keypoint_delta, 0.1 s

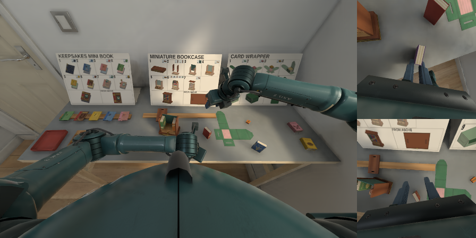R 155 375 402, -13 89 44, 96 0 27, 40. L 63 505 232, 19 93 32, 85 1 -52, 13. Base. Head 0 50. Camera 540, 0 76 65, 100 0 0

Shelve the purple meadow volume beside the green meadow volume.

R500500500500500500500500500 L500492500496500502504500498
